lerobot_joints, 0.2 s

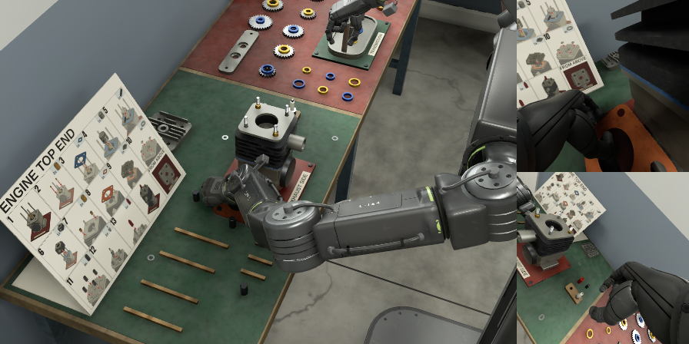R joints 126 84 -121 129 75 -59 35, 450 -296 1072, 0 1 -100, 97 25 1, 16, tips 13 19 104, 13 60 105, 5 36 62, -8 34 55, -18 33 50. L joints 72 24 -109 75 36 -30 96, 605 34 814, 0 -37 -93, -100 1 0, 16, tips 14 -19 91, 14 -59 92, 5 -37 62, -8 -34 56, -18 -33 50. Torso joints 761. Base. Camera 171 929 1954, 25 -64 -73, -93 -37 1
{"right_j1.pos": 125.6, "right_j2.pos": 84.1, "right_j3.pos": -121.4, "right_j4.pos": 128.7, "right_j5.pos": 75.3, "right_j6.pos": -58.7, "right_j7.pos": 34.7, "right_grip.pos": 20, "right_thumb_x.pos": 13.1, "right_thumb_y.pos": 19.2, "right_thumb_z.pos": 104.1, "right_index_x.pos": 12.8, "right_index_y.pos": 59.7, "right_index_z.pos": 105.1, "right_middle_x.pos": 5.1, "right_middle_y.pos": 36.3, "right_middle_z.pos": 61.8, "right_ring_x.pos": -8.4, "right_ring_y.pos": 34.1, "right_ring_z.pos": 55.0, "right_little_x.pos": -18.1, "right_little_y.pos": 32.9, "right_little_z.pos": 49.8, "left_j1.pos": 71.7, "left_j2.pos": 23.6, "left_j3.pos": -108.7, "left_j4.pos": 74.8, "left_j5.pos": 36.1, "left_j6.pos": -29.8, "left_j7.pos": 95.6, "left_grip.pos": 19, "left_thumb_x.pos": 14.0, "left_thumb_y.pos": -19.4, "left_thumb_z.pos": 90.8, "left_index_x.pos": 14.2, "left_index_y.pos": -58.7, "left_index_z.pos": 91.6, "left_middle_x.pos": 5.2, "left_middle_y.pos": -36.6, "left_middle_z.pos": 62.0, "left_ring_x.pos": -8.4, "left_ring_y.pos": -33.5, "left_ring_z.pos": 55.6, "left_little_x.pos": -18.3, "left_little_y.pos": -32.7, "left_little_z.pos": 50.5, "t1.pos": 761.2, "forward.pos": 0.0, "left.pos": 0.0, "turn_left.pos": 0.0}

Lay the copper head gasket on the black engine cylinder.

{"right_j1.pos": 125.6, "right_j2.pos": 84.1, "right_j3.pos": -121.4, "right_j4.pos": 128.7, "right_j5.pos": 75.3, "right_j6.pos": -58.7, "right_j7.pos": 34.7, "right_grip.pos": 20, "right_thumb_x.pos": 13.0, "right_thumb_y.pos": 19.4, "right_thumb_z.pos": 104.0, "right_index_x.pos": 12.8, "right_index_y.pos": 59.9, "right_index_z.pos": 105.0, "right_middle_x.pos": 4.8, "right_middle_y.pos": 36.8, "right_middle_z.pos": 61.6, "right_ring_x.pos": -8.4, "right_ring_y.pos": 34.0, "right_ring_z.pos": 55.0, "right_little_x.pos": -17.9, "right_little_y.pos": 33.0, "right_little_z.pos": 49.9, "left_j1.pos": 71.7, "left_j2.pos": 23.6, "left_j3.pos": -108.7, "left_j4.pos": 74.8, "left_j5.pos": 36.1, "left_j6.pos": -29.8, "left_j7.pos": 95.6, "left_grip.pos": 14, "left_thumb_x.pos": 14.5, "left_thumb_y.pos": -21.2, "left_thumb_z.pos": 90.8, "left_index_x.pos": 14.6, "left_index_y.pos": -53.8, "left_index_z.pos": 91.6, "left_middle_x.pos": 5.2, "left_middle_y.pos": -36.6, "left_middle_z.pos": 62.1, "left_ring_x.pos": -8.5, "left_ring_y.pos": -34.1, "left_ring_z.pos": 55.1, "left_little_x.pos": -18.1, "left_little_y.pos": -32.7, "left_little_z.pos": 50.6, "t1.pos": 761.2, "forward.pos": 0.1, "left.pos": 0.0, "turn_left.pos": 0.0}
